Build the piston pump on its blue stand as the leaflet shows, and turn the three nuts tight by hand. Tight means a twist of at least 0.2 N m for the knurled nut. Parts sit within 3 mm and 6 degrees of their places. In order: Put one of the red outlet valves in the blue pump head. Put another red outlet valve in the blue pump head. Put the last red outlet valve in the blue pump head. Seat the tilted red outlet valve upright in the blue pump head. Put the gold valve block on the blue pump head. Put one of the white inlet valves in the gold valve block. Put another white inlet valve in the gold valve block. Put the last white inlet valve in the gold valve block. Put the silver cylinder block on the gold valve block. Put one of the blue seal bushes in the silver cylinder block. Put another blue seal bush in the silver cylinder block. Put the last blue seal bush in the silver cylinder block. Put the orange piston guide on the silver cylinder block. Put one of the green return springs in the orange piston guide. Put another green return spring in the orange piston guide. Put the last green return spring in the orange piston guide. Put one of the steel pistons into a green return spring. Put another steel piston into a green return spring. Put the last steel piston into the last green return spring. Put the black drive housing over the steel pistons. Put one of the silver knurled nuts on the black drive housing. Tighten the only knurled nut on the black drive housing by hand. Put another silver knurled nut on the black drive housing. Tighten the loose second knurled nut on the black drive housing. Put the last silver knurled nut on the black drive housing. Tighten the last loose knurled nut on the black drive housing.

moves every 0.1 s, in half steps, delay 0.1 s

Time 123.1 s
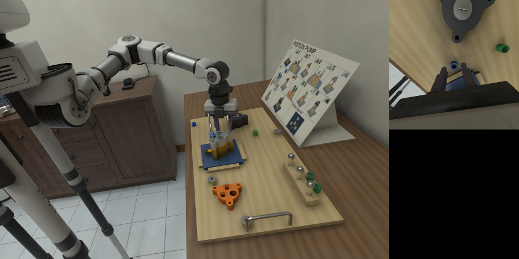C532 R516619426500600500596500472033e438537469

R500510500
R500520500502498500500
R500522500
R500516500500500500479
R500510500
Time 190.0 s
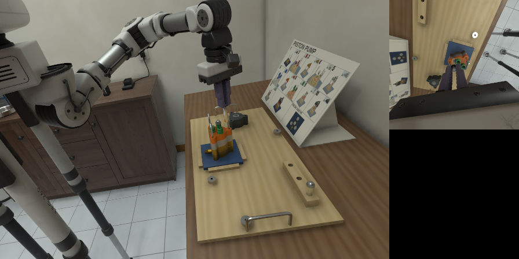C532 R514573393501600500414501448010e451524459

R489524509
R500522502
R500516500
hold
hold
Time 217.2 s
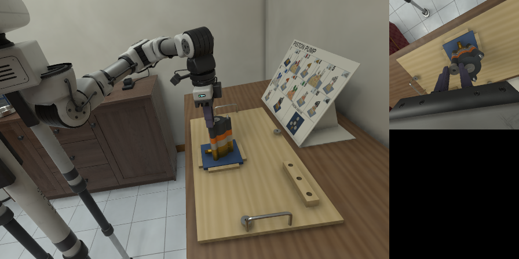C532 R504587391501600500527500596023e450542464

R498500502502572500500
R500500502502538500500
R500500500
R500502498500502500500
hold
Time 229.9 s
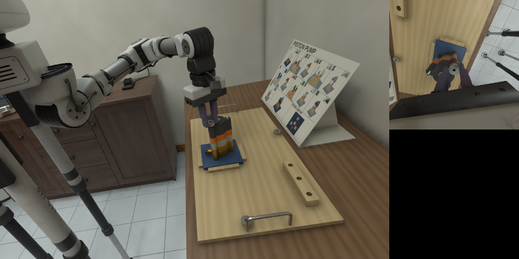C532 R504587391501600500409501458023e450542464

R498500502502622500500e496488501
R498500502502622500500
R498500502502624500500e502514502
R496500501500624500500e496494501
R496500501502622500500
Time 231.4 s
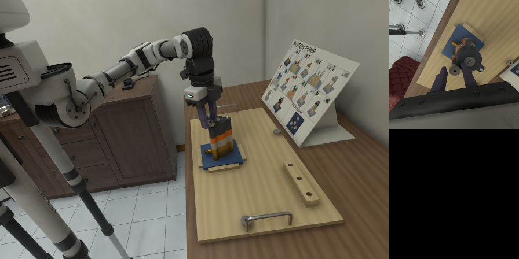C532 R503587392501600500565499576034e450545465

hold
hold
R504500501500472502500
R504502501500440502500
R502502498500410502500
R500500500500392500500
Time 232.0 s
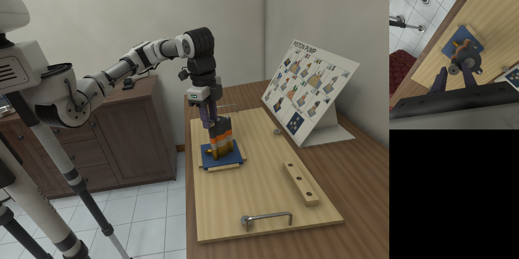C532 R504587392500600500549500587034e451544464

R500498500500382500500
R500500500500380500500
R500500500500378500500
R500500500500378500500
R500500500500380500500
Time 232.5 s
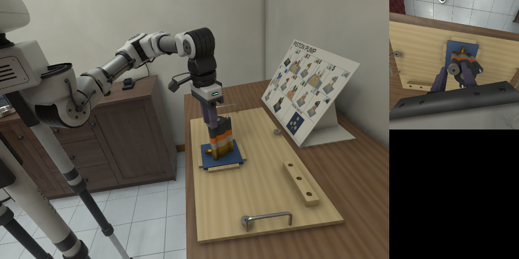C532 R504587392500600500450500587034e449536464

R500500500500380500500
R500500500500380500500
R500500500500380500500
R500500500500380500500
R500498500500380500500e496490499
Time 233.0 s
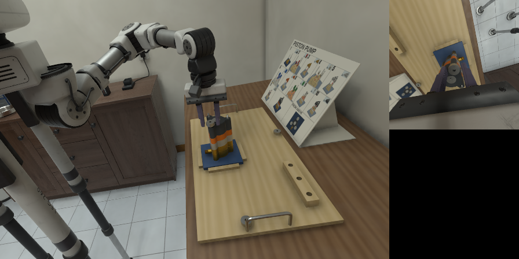C532 R504587392500600500400500496034e447526462

R500500500500380500500e498496500
R500500500500380500500e502510502
R500500500500378500500e500500498
R500500498500378498500e502504500
R500500500502380500500e500498500
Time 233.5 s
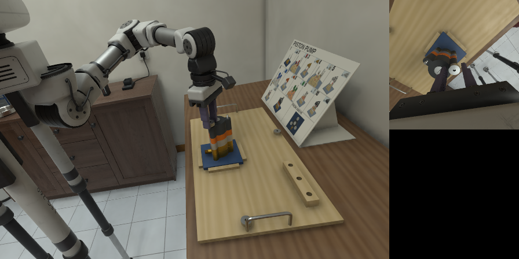C532 R504587391500600500457500410034e446525462

R500500500500380500500e500498498
R500500500500380500500e500506502
R500500500500380500500e498496500
R500500500500380500500e502506500
R500500500502378500500e500498500
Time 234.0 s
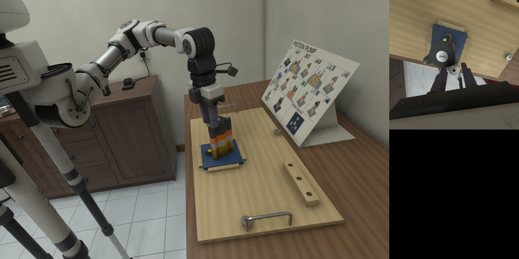C532 R504587391500600500559500419034e446525462

R500500500500378500500e500498498
R500500500500384500466e500498500
R500500500500404500500
R500500500500430500500
R500500500500462500500e498492498
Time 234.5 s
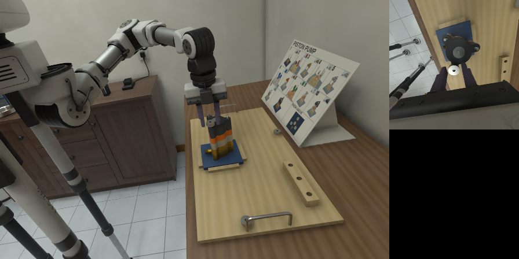C532 R504587391500600500600500508034e446524462

R500500500500486500500
hold
hold
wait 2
R500498500500530500500
R500498500500562500500
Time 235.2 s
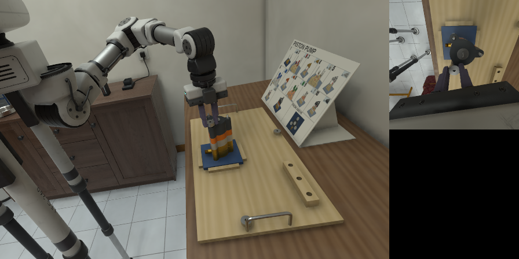C532 R504587391500600500597500525023e446523461

R500498500500590500500
R500498500500608500500
R500498500500618500500
R500498500500620500500e509540507
R500498500500620500500
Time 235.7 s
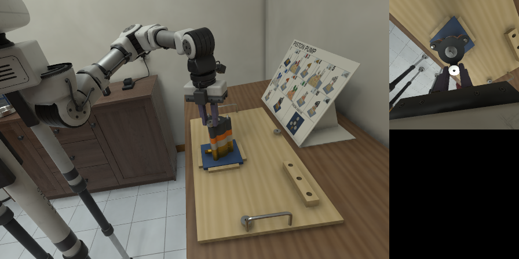C532 R504587391500600500585500448023e447530463

R500498500500622500500
R500498500500622500500
R500498502500620500500
R500498502500620500500e508538503
R500498502500620500500
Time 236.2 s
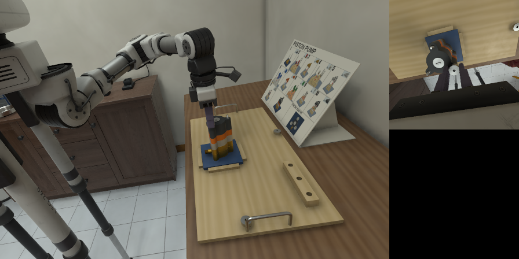C532 R504587391500600500494500400023e449539464

R500498502500620500500e500502500
R500498502500620500500e496486499
R500498502500620500500
R500498502500620500500e502510500
R500498502500622500500e498492500
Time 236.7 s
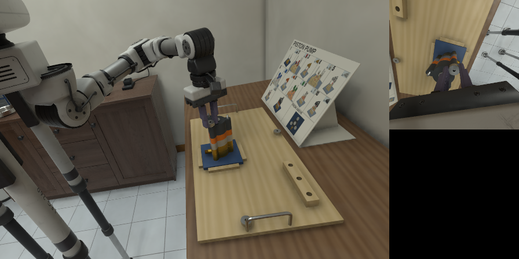C532 R504587391500600500409500458023e450542464

R500498502500622500500
R500498502500620500500
R500500502500620500500e500496498
R500500502500620500500e496484499
R500500502500620500500
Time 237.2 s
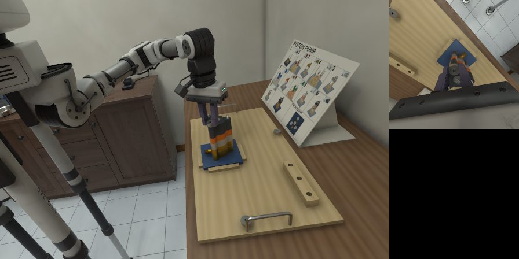C532 R504588391500600500421500561023e450543464

R500500502500620500500e502512500
R500500502500620500500e498492500
R500500502500620500500
R500500502500616500511e502504498
R500500502500598500500
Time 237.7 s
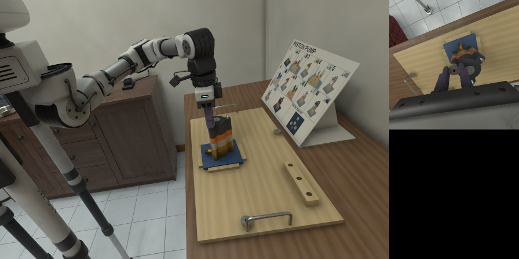C532 R504588391500600500517500599023e450543464

R500500502500572500500
R500500500500538500500
R500500500500514500500
hold
R500500500
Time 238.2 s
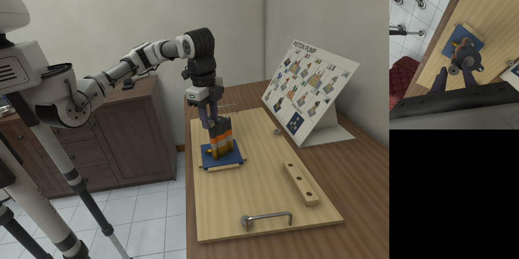C532 R504587392500600500566500576034e451545464

hold
hold
R500500498500470498500
R500500498500438498500
R500500500500408500500
R500500500500390500500
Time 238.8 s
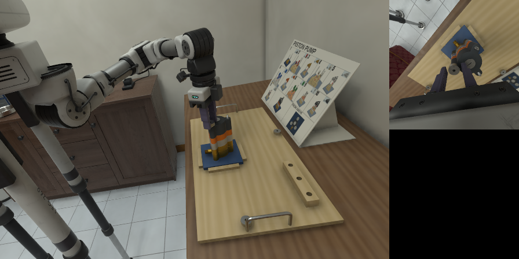C532 R504588391501600500541499591034e450543464

R500500500500382500500
R500500500500380500500
R500500500498380500500
R500498500498378500500
R498500500500378500500
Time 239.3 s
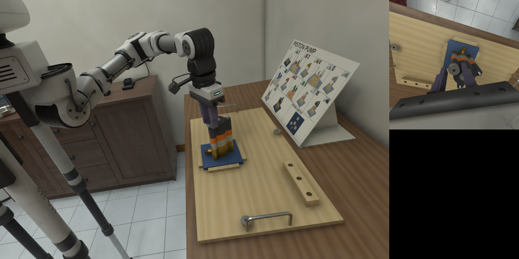C532 R504588391501600500441500580034e449536464

R500500500500380500500
R500500500498380498500
R500500500498380500500
R500500500500378500500
R502498500500378500500e500494498
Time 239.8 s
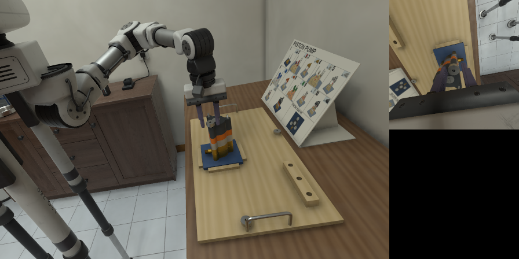C532 R504588391501600500401501485034e446526462

R500500500500380500500e500502502
R500500500498380500500e499508504
R500500500500380500500e500504502
R500500500500378500500
R500500500500378500500e502504500
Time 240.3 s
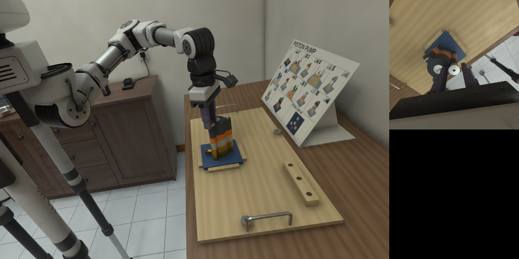C532 R504587391500600500468500405034e446525462

R500500500500380498500
R500500498500380498500e502508502
R500500500500378500500e502504500
R500500500498380500500e502506500
R500500502500380500500e500502502
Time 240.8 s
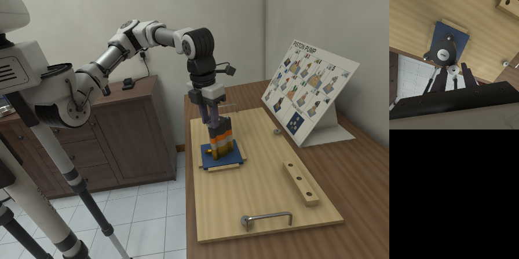C532 R504587391501600500569500428034e446525462

R498500500500380500500
R500500500500382500466
R500500500500402500500e493470491
R500500500500430500500
R500500500500462500500
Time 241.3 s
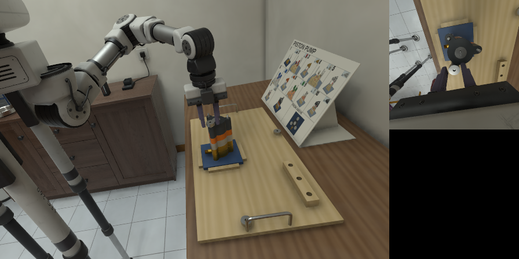C532 R504587391501600500599499516025e445520461

R500500500500486500500
hold
hold
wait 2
R500500500500526500500
R500500502500556500500
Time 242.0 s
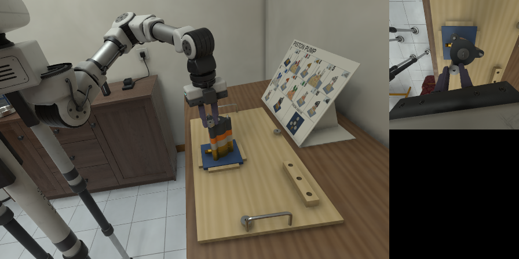C532 R504587391501600500597499526023e445519460

R500500502500584500500
R500500502500600500500
R500500502500608500500
R500500502500608500500e509542509
R500500502500610500500
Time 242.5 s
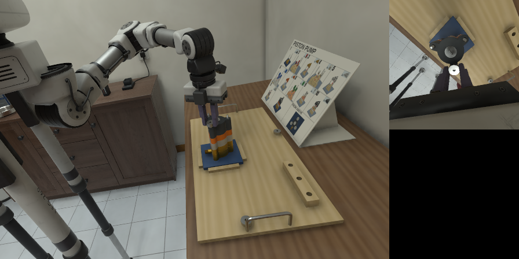C532 R504587391501600500585499447023e446526462

R500500502500610500500
R500500502500610500500
R500500502500610500500
R500500502500610500500
R500500502500610500500
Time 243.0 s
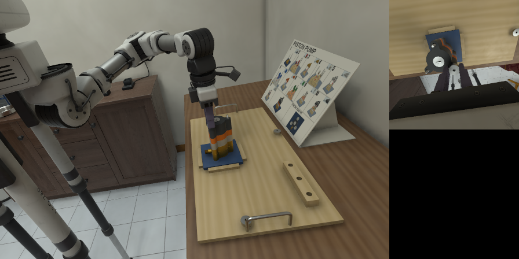C532 R504587391501600500502500400023e448535464

R500500502500610500500
R500500502500610500500
R500500502502610500500e508534503
R500500502500606498500
R500500502500586498500e498490498
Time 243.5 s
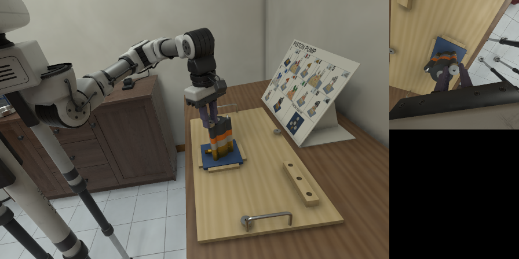C532 R504588392500600500418500443023e450543464

R500500502502568500500e494470499
R500500502502558500500
R500500502502556500500
R500500502500558500500
R500500502500558500500
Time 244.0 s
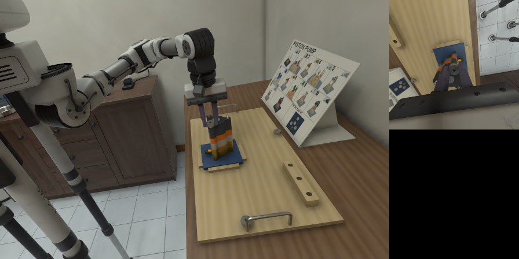C532 R504588392500600500400500499023e450542464

R500500502500558500500
R500500502500556498500e498496500
R500500502500544498500e494480499
R500500502502528500500e494476501
R500500500500488500500e502508500
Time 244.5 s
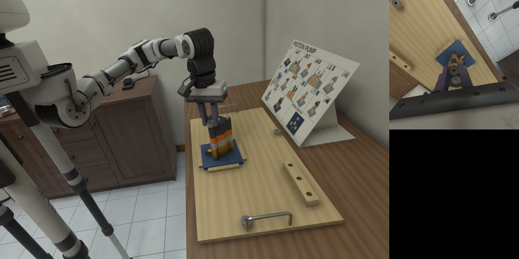C532 R504588392501600499409501542023e450543464

hold
hold
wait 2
R500500500500498500511
hold
hold
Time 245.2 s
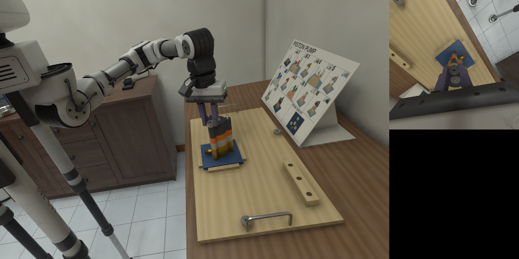C532 R504588392501600500407501536023e450544464

hold
hold
hold
R500488500500498500500
R502466500500492500500e498476498
R517452508500478500500e495436489
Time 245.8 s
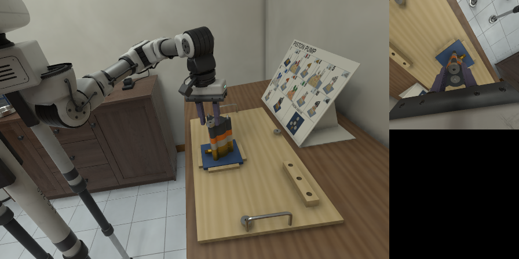C532 R504586392501600499406501535034e450543464

R547450524500454500500e498430486
R576468538500434500506
R593504544500420500500
R595530547500412500500
R591538546500410500500
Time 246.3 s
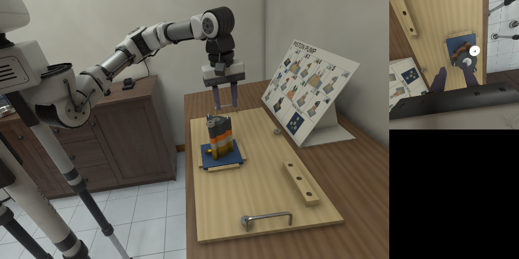C532 R520580399500600500401500483040e452531461

R587538543500410500500
R585536541502410500500
R583536541502410498500
R583536541502410498500
R583540541500410498500
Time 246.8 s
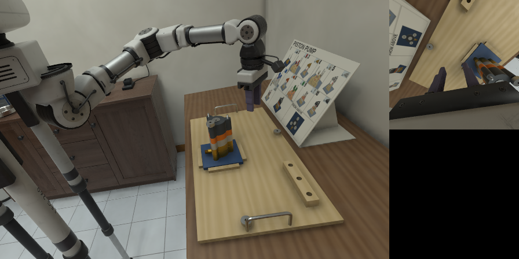C532 R543589410499600500444500417040e462533454

R587546542500410498500
R580562539500412498500
R563584530502414498500
R540596519502426500500
R519592509500444500500
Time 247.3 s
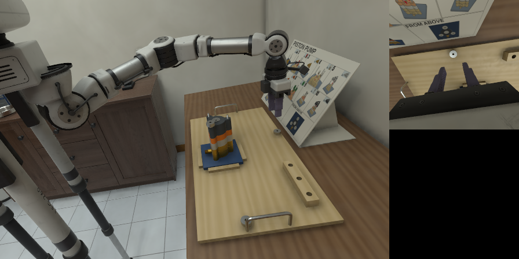C532 R562605419499600500520500402040e473540445

R506574503500464498500
R500552500500482498500
R498530498
hold
hold
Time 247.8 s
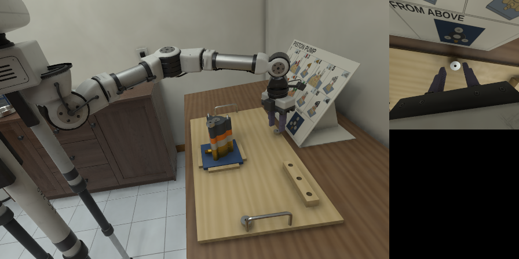C532 R563619420499600500542500409040e476549443

hold
R502512498
R504522499
R504524499502500500500
R502518498502500500475
R500510498
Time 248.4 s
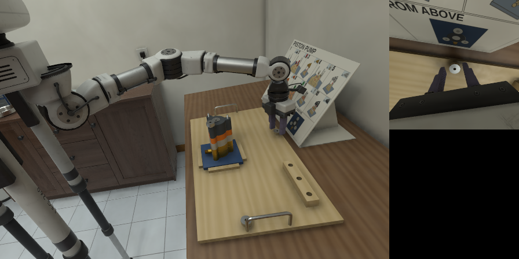C532 R563623420500600500541500409040e476551442

hold
hold
hold
hold
hold
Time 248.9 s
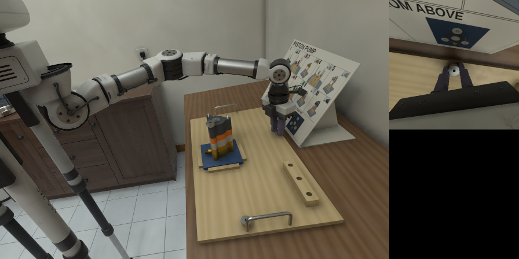C532 R563624419500600501541501409024e477551442

hold
R500496500
R500476500500496500500
R496450499500488500500
R483420492500468500500
R466404483500444500500
R443408471500426500500
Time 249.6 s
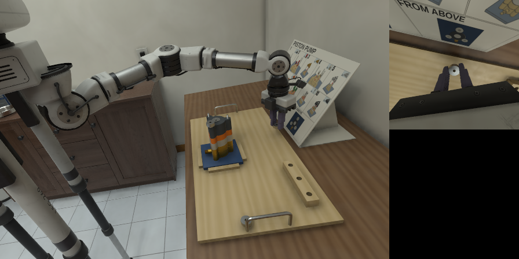C532 R562615419500600501551501414023e475546444

R424424462498416500500
R415438459498410502500
R413444457498408502500e450446528
R413446455500408502500e451448522
R411446454500412502500e455466524
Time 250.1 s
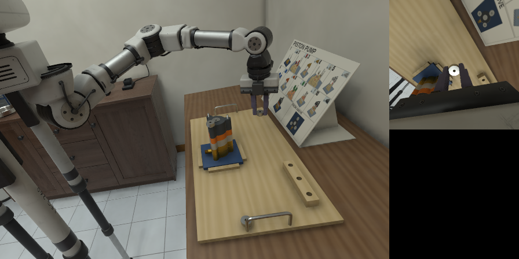C532 R544595410501600500596499471023e463529452

R411446454498420502500e457470521
R417450459498432502500e458464515
R432464465500452502500e468476510
R451478474500470502500e484504512
R474498485500486502500e497518510
